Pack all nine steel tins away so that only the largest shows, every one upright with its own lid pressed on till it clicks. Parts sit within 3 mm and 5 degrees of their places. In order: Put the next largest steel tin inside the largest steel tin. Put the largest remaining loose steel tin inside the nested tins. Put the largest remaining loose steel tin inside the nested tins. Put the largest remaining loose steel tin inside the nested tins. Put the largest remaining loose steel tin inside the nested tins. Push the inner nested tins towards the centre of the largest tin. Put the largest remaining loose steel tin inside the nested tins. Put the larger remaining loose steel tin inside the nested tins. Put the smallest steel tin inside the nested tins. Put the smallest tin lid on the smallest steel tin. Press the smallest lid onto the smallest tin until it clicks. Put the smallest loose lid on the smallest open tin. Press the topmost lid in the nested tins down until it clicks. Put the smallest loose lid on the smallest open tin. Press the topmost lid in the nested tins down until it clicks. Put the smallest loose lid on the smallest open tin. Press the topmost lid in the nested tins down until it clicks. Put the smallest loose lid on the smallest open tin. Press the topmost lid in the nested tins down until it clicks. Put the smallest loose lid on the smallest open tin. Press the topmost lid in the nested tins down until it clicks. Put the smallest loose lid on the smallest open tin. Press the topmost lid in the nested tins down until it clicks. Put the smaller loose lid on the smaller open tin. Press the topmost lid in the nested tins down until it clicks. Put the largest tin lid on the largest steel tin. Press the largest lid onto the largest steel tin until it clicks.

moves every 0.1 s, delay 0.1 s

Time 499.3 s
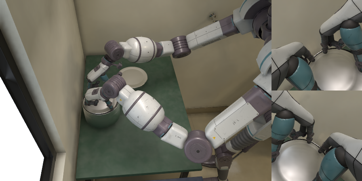C548 R454754480506599486406501467078t522490653i522622655m509554593e570730552 L455755456503599516599499484081t522511653i521374654m509446593e572736385

Lt500499500
L499501500
R500502500 L499503500t500499500
R500504500t499501500 L500504500
R500504500 L501504500t499498501
R501503500t499502500 L501503500
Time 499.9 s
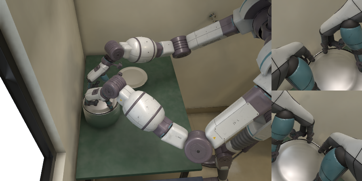C548 R454754480506599486406500467078t522490653i522622655m509554593e570730552 L455755456503599516599500484081t522511653i521374654m509446593e572736385

Ri500504499 L501503501
R501503500t500503501i500505499 L502503501
R501502500i500505499
R502502501t500503501 L502503500
Rt500504500 Lt500501499
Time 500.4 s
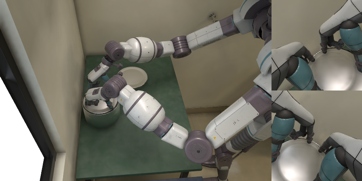C548 R454754480506599486406501467078t522491653i522625654m509554593e571730552 L456755456503599516599499484078t521508653i521374654m509446593e572736385

R500503500i499500500
Ri500499500 Lt500503499
Ri500498501
Rt500503501
Lt501503499
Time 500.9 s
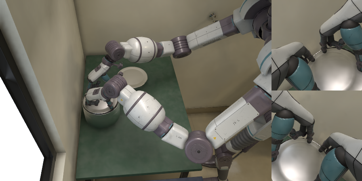C548 R455754480506599486406501467077t522493652i521626654m509554593e571730552 L456755456503599516599499484078t521508653i521374654m509446593e572736385

hold
hold
R500502500i500499500 Lt501502499
L501502501t501500500
R501502500 Lt501498500
L501501501t502495501
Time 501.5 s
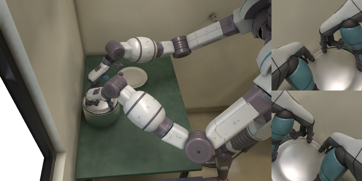C548 R455754480506599486406501467076t521493653i521625654m509554593e571730553 L456755456503599516599499484079t521509652i521374654m509446593e573736385

Ri500501500 L501501500
R500502500
hold
Rt501501500
hold
Lt501498501
Rt502501500
hold
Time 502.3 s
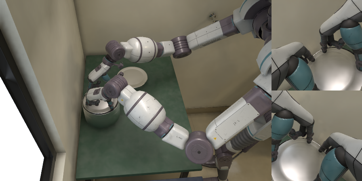C548 R455754480506599486406501467076t521494653i521626654m509554593e571731553 L456755456503599515599499484077t522507653i522374654m509446593e573737385

hold
R499503500 L499503501500500499500
R499504500500500498500 L499504501500500498500
Rt502502501 L500504501
R500504500
R502503500 L501503501
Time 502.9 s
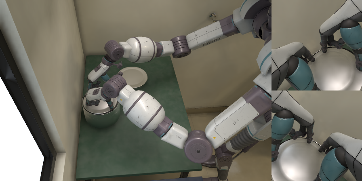C548 R455755480508599486406503467076t522494653i521626654m509554593e570730552 L456755456505599515599497484077t522506653i521374654m509446593e572736385

Rt501501500 L502503501
R502503500i500499500 L502503501
R502504500 L502503501
hold
L501503501i500501500
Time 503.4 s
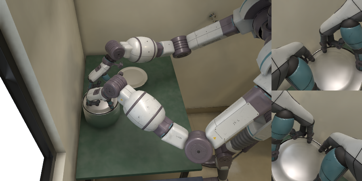C548 R456755480508599486406503466074t522496653i521625654m509554593e571730553 L457755456505599515599497484075t522505653i521374654m509446593e572736385

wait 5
Li500502500
Li500503501
R501503500 L501503501i500504501
Li500505501
R502503500 L502502501t501501500i500502501
Rt499496500 Lt499504500i500496500
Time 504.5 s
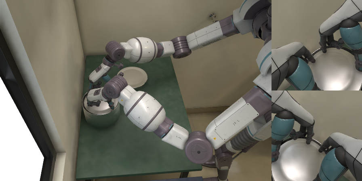C548 R456756480508599486406503467074t523495653i521625654m509554593e571731553 L458756456505599515599497484072t523505653i522380655m509446593e573737385

R502500501t499495500 L502500501t499504500i500495499
Rt499496500
Lt500501500
hold
hold
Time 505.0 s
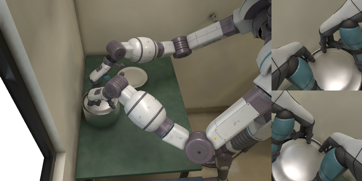C548 R457755481507599486406502467079t522490653i521625654m509554593e572731553 L458756456505599515599498484078t522510653i522377655m509446593e573737385

hold
hold
R501502499 L501501500
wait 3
R496499500 L496499499
R493498500499500501500 L493498499500499501500
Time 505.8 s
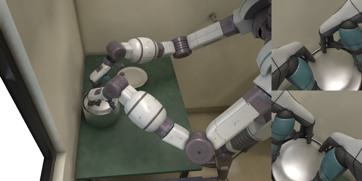C548 R457755480507599486406502467079t522490653i521625654m509554593e572732553 L458756456505599516599498484079t522510653i522377655m509446593e573737385

R491497499499500502500 L491497499
R492499499 L492499499500500502500
R495502499500501501500 L495502499
R498506499 L498506499
R500509499 L500509500
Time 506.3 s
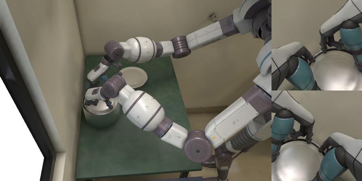C548 R453755480506599485406500467079t522490653i521625654m509554593e570730552 L454755456502599515599500485079t522510653i522377655m509446593e572736386

R500508500 L500508500
R500508500 L500508500
R500510500 L501510500i500497499
R500512500 L500511500
R500513500 L500513500i500497499
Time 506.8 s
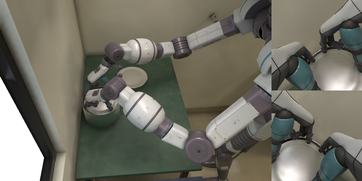C548 R453757480505599485405500467080t522490653i521626654m509554593e571731551 L455758456502599516599500485079t522510653i522376655m509446593e573737386

Lt499500500
Rt500501500 L499511500
R499507500 L499506500i499497499
R499501500 L499500500e500499495
R499495500 L499495500
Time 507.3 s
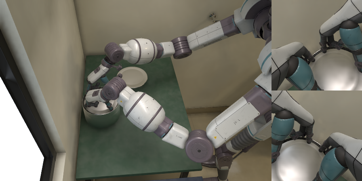C548 R454757480506599485405501467080t521490653i521627653m509554593e571730551 L455758456503599516599499485079t522509653i522375654m509446593e573737386

R499490501 L499490500
R500490500i501497501 L500490500i500501500
Ri500499500
Ri500501500 L501500500
hold
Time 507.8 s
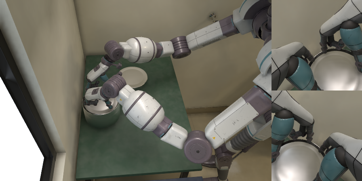C548 R453754480505599485405500468078t521490653i522624654m509554593e570730552 L455754456502599515599500485080t521510653i521374654m509446593e572735385

hold
hold
R500501501 Li500501501
R500501501 L500502500
hold
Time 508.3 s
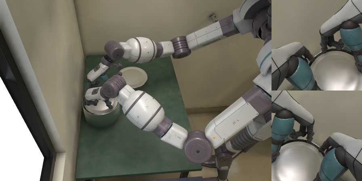C548 R453754480505599485405500468079t521490653i522626654m509554593e571730552 L455754456502599516599500485080t521510653i521374654m509446593e572735385

hold
hold
hold
R500505499 L500504500
R500509499 L500508500
R500512500e502502502 L500511500
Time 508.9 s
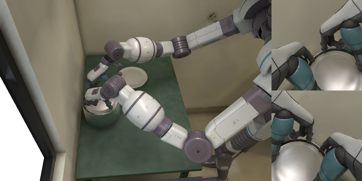C548 R453755480505599485405500468079t521490653i522626654m509554593e571730552 L454755456502599516599500485080t521510653i521375654m509446593e572735385

R500511500 L500511501
R500507501
R500507501 L499506501
R498507501i500499500 L498506502t501499500i501499500
R498506501 L498505502
